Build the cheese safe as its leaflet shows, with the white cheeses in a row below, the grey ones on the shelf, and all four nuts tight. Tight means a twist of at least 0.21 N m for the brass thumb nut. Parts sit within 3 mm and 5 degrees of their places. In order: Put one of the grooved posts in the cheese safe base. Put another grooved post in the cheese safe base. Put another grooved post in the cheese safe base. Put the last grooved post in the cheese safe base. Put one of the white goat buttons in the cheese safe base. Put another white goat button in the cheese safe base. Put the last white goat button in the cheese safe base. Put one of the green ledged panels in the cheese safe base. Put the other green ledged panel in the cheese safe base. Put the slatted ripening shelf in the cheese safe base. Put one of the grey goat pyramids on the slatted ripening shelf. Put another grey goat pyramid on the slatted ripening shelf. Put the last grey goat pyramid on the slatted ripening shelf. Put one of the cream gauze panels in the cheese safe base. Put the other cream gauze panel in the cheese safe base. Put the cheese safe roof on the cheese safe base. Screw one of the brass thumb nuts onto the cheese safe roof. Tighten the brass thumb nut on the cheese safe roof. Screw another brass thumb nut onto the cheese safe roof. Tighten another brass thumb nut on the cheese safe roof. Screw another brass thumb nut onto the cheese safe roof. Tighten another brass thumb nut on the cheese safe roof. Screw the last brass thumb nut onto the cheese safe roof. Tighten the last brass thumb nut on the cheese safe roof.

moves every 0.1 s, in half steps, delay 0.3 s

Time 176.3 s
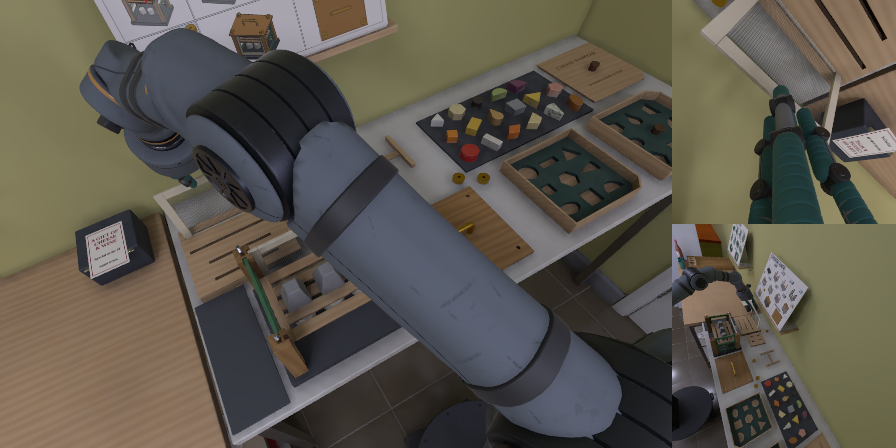C555 R425617366478588541542547422025e486540298

R493528514
R493528512
R497522507497500499500
R501512497493500497500
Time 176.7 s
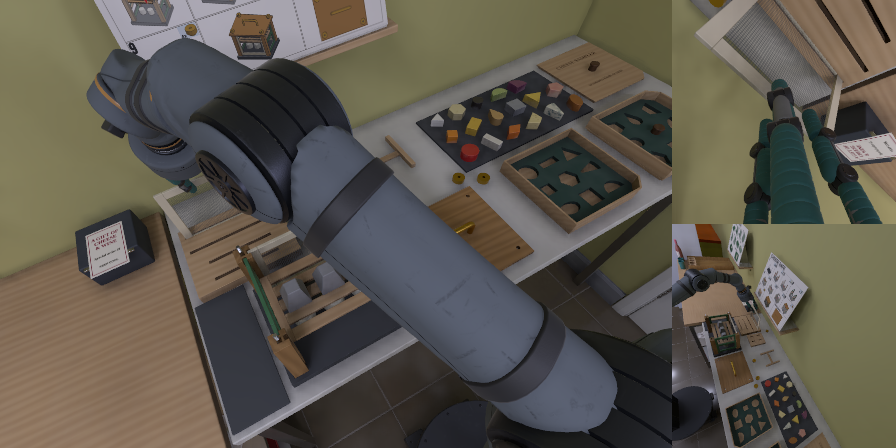C555 R424621367477588541543547423040e485542299

R506504494490500495500
R505502492492500495500
R503500493493500497500
hold
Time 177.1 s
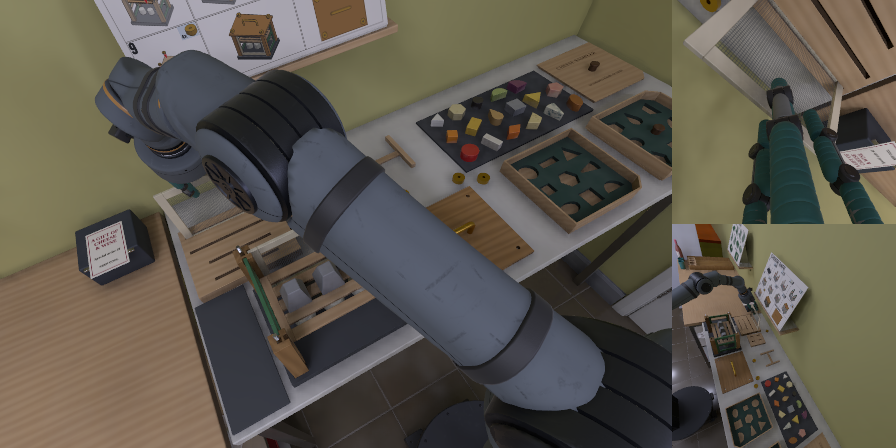C555 R424625368479590538544543421040e484546303

hold
hold
R500502500500500500475
hold
